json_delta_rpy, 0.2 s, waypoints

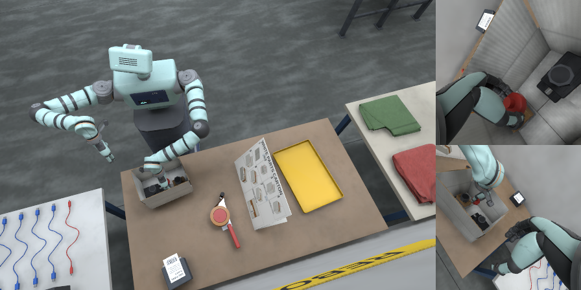R 420 -201 352, -17 -7 -98, 91 37 -18, 50, tips 13 8 104, 18 71 105, 3 71 105. L 530 20 135, -31 7 -95, -92 -27 28, 34, tips 13 -14 104, 18 -62 105, 3 -60 105. Base. Camera 990 270 1480, -43 4 -90, 14 99 -2

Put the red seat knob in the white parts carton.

{"right": {"position": {"x": -0.1, "y": 0.7, "z": 0.1}, "rotation": {"roll": -0.2, "pitch": -0.1, "yaw": 0.1}, "thumb": {"thumb_x": 0.0, "thumb_y": 0.2, "thumb_z": 0.0}, "index": {"index_x": -0.3, "index_y": 0.6, "index_z": -0.1}, "middle": {"middle_x": 0.0, "middle_y": -0.2, "middle_z": 0.0}}, "left": {"position": {"x": -0.4, "y": 0.1, "z": -88.4}, "rotation": {"roll": -0.4, "pitch": -0.3, "yaw": -0.7}, "grip": 0.25, "thumb": {"thumb_x": 1.5, "thumb_y": -22.9, "thumb_z": -5.9}, "index": {"index_x": -0.6, "index_y": 15.4, "index_z": -4.0}, "middle": {"middle_x": 0.7, "middle_y": 6.1, "middle_z": -1.9}}, "base": {"forward": -0.2, "left": -0.4, "turn_left": 0.0}}
